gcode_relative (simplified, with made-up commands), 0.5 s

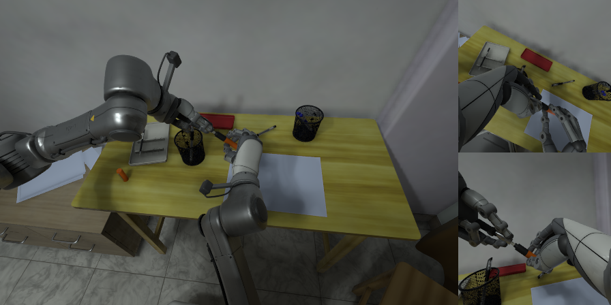R 608 -110 157, 70 50 -51, 71 -43 56, 9, tips 16 33 135, 25 59 135, 5 59 134, -12 69 132. L 607 -50 204, 4 -73 -68, -65 -54 54, 4, tips 17 -40 134, 26 -59 135, 7 -61 135, -11 -46 60. Base. Camera 199 -199 627, 61 14 -78, 16 -99 -6

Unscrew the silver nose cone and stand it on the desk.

T1 G91 G1 X0.0 Y0.0 Z0.0 A0.0 B0.0 C0.0 S0.1
T2 G91 G1 X0.0 Y1.1 Z1.1 A0.0 B0.0 C0.0 S0.0
T2 M100 (middle) 0.1 0.0 -1.0
